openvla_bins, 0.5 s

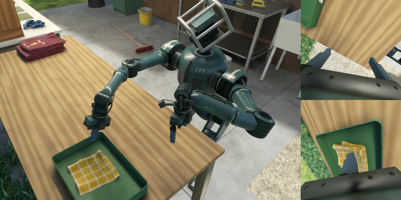R -269 180 1066, -30 87 38, 71 -6 70, 0. L 125 139 994, -1 80 60, 52 -51 68, 110. Base. Camera 926, 0 -78 -62

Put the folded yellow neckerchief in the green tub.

128 128 129 129 128 128 1 137 126 130 131 126 125 255 128 128 128
